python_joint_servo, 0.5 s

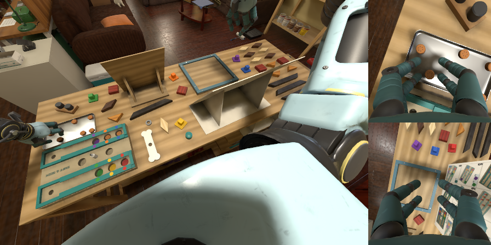R joints -42 134 30 62 -73 84 -10, 543 -531 292, 6 -34 -94, -98 -17 0, 32, tips 19 -24 131, 19 24 131, -19 24 131, -19 -24 131. L joints 98 60 -122 88 -107 48 -36, 584 392 46, 41 12 -91, 27 -96 0, 32, tips 19 24 131, 19 -24 131, -19 -24 131, -19 25 131. Torso joints 776. Base. Camera 112 -31 558, 42 -23 -88, -47 -88 0
right.servo_j([-0.738, 2.333, 0.526, 1.087, -1.275, 1.459, -0.177])
right.gripper.move(0.032)
right.move_thumb(0.019, -0.024, 0.131)
right.move_index(0.019, 0.024, 0.131)
right.move_middle(-0.019, 0.024, 0.131)
right.move_ring(-0.019, -0.024, 0.131)
left.servo_j([1.710, 1.049, -2.125, 1.536, -1.868, 0.840, -0.633])
left.gripper.move(0.032)
left.move_thumb(0.019, 0.024, 0.131)
left.move_index(0.019, -0.024, 0.131)
left.move_middle(-0.019, -0.024, 0.131)
left.move_ring(-0.019, 0.025, 0.131)
torso.move(0.776)
base.move(0.000, 0.000, 0.000)

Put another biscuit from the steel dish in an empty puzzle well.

right.servo_j([-0.739, 2.334, 0.527, 1.085, -1.274, 1.459, -0.177])
right.gripper.move(0.033)
right.move_thumb(0.019, -0.025, 0.131)
left.servo_j([1.669, 1.029, -2.130, 1.510, -1.884, 0.799, -0.623])
